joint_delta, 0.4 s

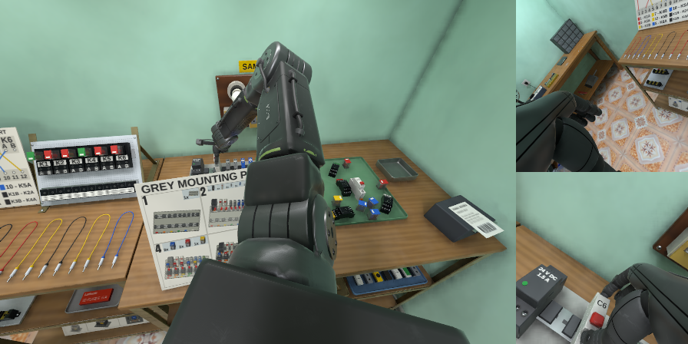R joints -25 112 -29 89 48 -20 121, 404 -654 889, 20 9 -98, 40 -92 0, 25, tips 13 14 104, 14 65 105, 6 37 53, -8 34 48, -18 34 43. L joints 141 61 -123 114 87 -68 52, 506 256 1162, 0 0 -100, -100 0 0, 81, tips 13 10 103, 18 -89 104, 3 -90 105, -11 -90 102, -24 -88 86. Torso joints 731. Base. Head -75 43. Camera 74 -82 1406, 19 -71 -68, -97 -26 0

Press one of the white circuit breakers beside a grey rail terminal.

R539485463491500535514485t502528492i502472492m500500500r500500500l500500500 B500500500
